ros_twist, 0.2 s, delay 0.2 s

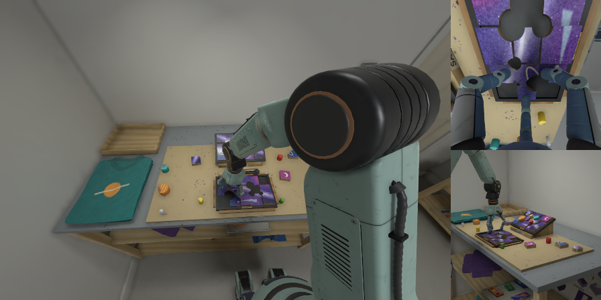R 389 152 59, 1 1 -100, -86 52 -1, 59, tips 0 -38 147, 32 19 147, -32 19 146. Base. Camera 52 206 678, 68 -4 -74, -6 -100 0

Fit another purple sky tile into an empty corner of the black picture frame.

twist: {linear: {x: 0.061, y: -0.227, z: 0.000}, angular: {x: 0.01, y: 0.00, z: -0.19}}
gripper: {position: 0.069}
thumb: {thumb_x: 0.000, thumb_y: -0.009, thumb_z: 0.000}
index: {index_x: 0.005, index_y: 0.001, index_z: 0.000}
middle: {middle_x: -0.009, middle_y: 0.002, middle_z: 0.000}
cmd_vel: {linear: {x: 0.000, y: 0.000}, angular: {z: 0.00}}
